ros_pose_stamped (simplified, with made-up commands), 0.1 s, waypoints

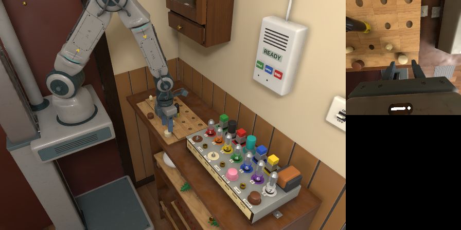R 389 -164 55, 0 0 -100, 4 -100 0, 45. Base. Camera 39 -954 776, 34 71 -61, 88 -46 -5
pose: {position: {x: 0.3892, y: -0.1635, z: 0.0551}, orientation: {x: 1.000, y: 0.018, z: 0.002, w: 0.002}}
gripper: {position: 0.0445}
base: {forward: 0.0000, left: 0.0000, turn_left: 0.000}

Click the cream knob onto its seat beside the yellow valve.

pose: {position: {x: 0.3888, y: -0.1610, z: 0.0475}, orientation: {x: 1.000, y: 0.008, z: 0.001, w: 0.000}}
base: {forward: -0.0001, left: 0.0000, turn_left: 0.000}
